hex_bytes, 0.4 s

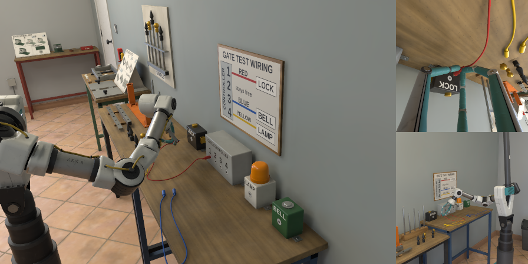R -159 654 1424, 19 82 53, -66 -30 69, 4, tips 0 -12 198, 2 5 197, -5 5 197. Base. Camera 720, -3 39 92, 100 7 0

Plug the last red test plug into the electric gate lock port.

6E989A9BC75F88DA01B6E800800800800800800800800800800800800
